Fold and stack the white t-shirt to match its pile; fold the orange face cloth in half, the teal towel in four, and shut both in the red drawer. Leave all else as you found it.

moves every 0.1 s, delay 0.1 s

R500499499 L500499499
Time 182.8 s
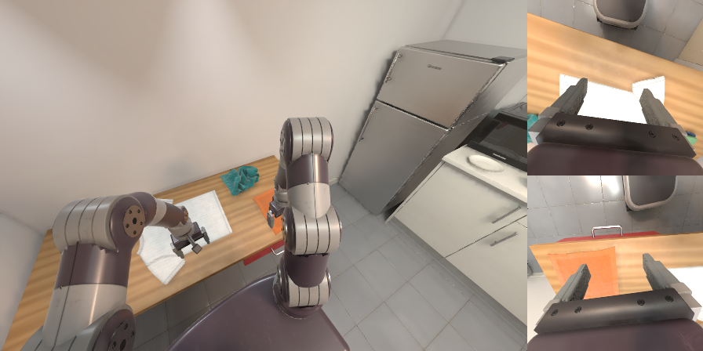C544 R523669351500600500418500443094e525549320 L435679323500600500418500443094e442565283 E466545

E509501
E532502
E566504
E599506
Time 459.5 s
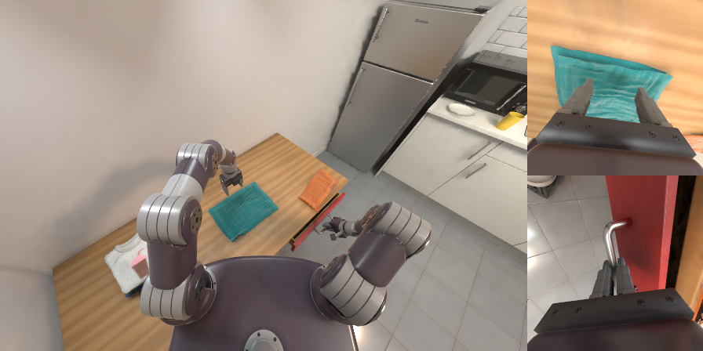C551 R593739345463584540442445560012e595627302 L465691374500600500575500566075e462585324 E500552

R512498482
R512498482
R512498482
R512498482
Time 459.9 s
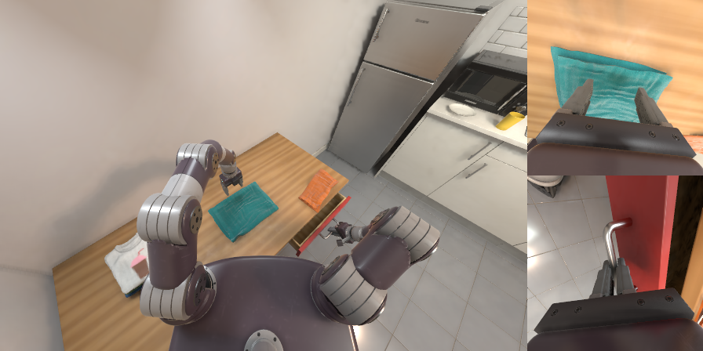C551 R599739339463584540442445560012e600627297 L465691374500600500575500566075e462585324 E500552

R512498482
R511498482
R511498481
R511498481
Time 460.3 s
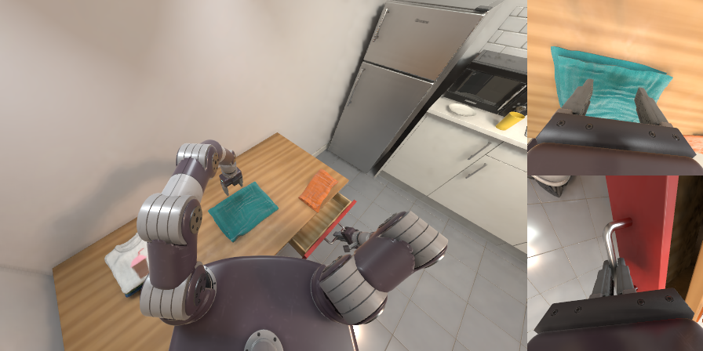C551 R606739331463584540442446560012e604627292 L465691374500600500575500566075e462585324 E500552

R511498481
R511498481
R511498481
R510498481
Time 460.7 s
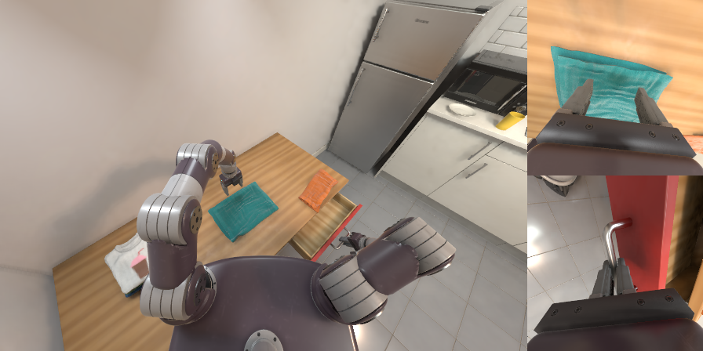C551 R611739325463584540442446560012e607627288 L465691374500600500575500566075e462585324 E500552

R510498481
R509498483
R506498485
R503498489
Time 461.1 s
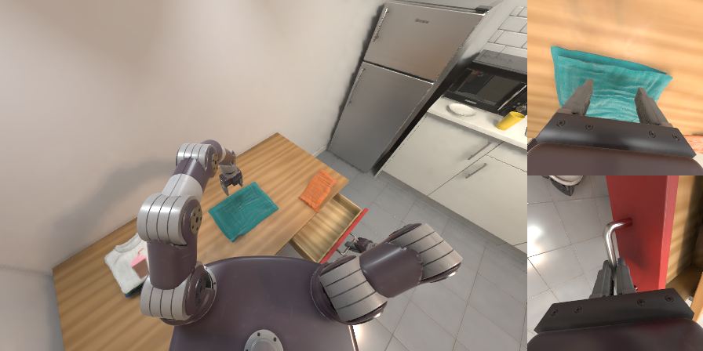C551 R617739319463584540442446561012e610628283 L465691374500600500575500566075e462585324 E500552

hold
hold
hold
R497498496
R499498495
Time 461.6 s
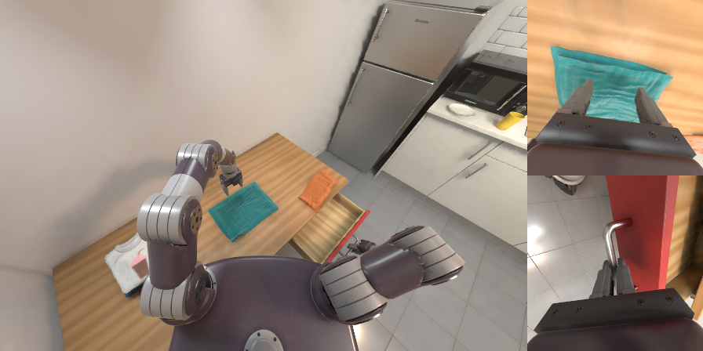C551 R618739318464584540442446561012e611628283 L465691374500600500575500566075e462585324 E500552

R500498494
R501498493
R502498493
R502498494
